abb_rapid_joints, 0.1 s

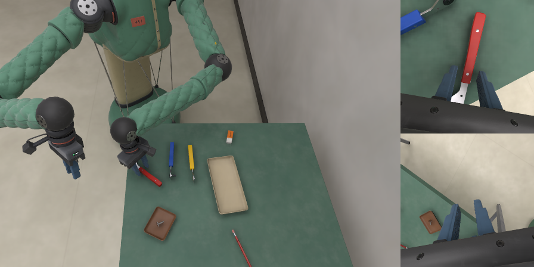R joints 57 69 -30 106 -112 110 101, 726 -605 1053, 27 -17 -95, -95 -21 -23, 24. L joints 82 -13 -82 71 -116 98 96, 744 -397 875, 25 7 -97, 26 -96 0, 34. Torso joints 553. Camera 1231 -591 1854, -41 40 -82, 60 79 8
T_ROB_R: MoveAbsJ [56.5,69.2,-29.9,105.6,-111.9,109.9,100.7], vmax, fine, tool0;
T_ROB_R: g_MoveTo 23.8;
T_ROB_L: MoveAbsJ [82.0,-13.2,-82.0,70.7,-116.0,98.2,96.2], vmax, fine, tool0;
T_ROB_L: g_MoveTo 33.6;
Set_torso [552.6];

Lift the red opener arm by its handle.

T_ROB_L: MoveAbsJ [81.6,-13.2,-82.4,70.6,-116.3,97.6,96.1], vmax, fine, tool0;
